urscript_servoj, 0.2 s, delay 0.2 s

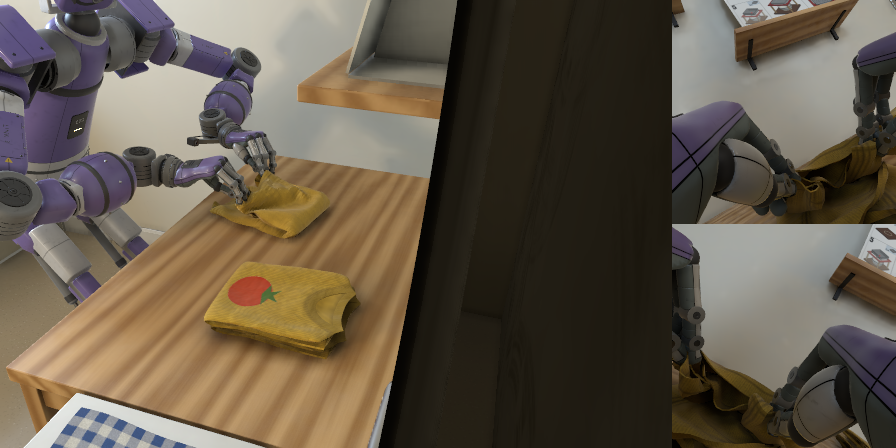R joints 81 44 -89 130 -36 -71 96, 506 -26 61, 69 26 -68, 68 10 73, 0, tips 15 38 125, 22 50 126, 5 49 126, -13 47 121. L joints 84 60 -92 134 -41 -55 107, 494 83 64, 66 -34 -67, -66 17 -73, 0, tips 16 -51 123, 23 -57 127, 5 -37 118, -13 -47 122. Torso joints 325. Base. Camera 1091 -941 592, -32 81 -49, 92 39 3
servoj([1.4147, 0.7597, -1.5539, 2.2635, -0.6307, -1.2398, 1.6793]) # right
rq_move(255) # right
set_thumb([0.015, 0.038, 0.125]) # right
set_index([0.022, 0.050, 0.126]) # right
set_middle([0.005, 0.049, 0.126]) # right
set_ring([-0.013, 0.047, 0.121]) # right
servoj([1.4605, 1.0498, -1.6040, 2.3303, -0.7175, -0.9669, 1.8619]) # left
rq_move(255) # left
set_thumb([0.016, -0.051, 0.123]) # left
set_index([0.023, -0.057, 0.127]) # left
set_middle([0.005, -0.037, 0.118]) # left
set_ring([-0.013, -0.047, 0.122]) # left
set_torso([0.325])
set_base([0.000, 0.000, 0.0000])

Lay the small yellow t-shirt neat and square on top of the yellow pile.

servoj([1.3913, 0.7630, -1.5830, 2.2600, -0.7076, -1.2495, 1.7161]) # right
set_thumb([0.020, 0.078, 0.104]) # right
set_index([0.018, 0.026, 0.113]) # right
set_middle([0.005, 0.035, 0.118]) # right
servoj([1.4132, 1.0511, -1.6116, 2.3235, -0.8113, -0.9800, 1.8994]) # left
set_thumb([0.020, -0.082, 0.104]) # left
set_index([0.019, -0.029, 0.115]) # left
set_middle([0.005, -0.038, 0.119]) # left
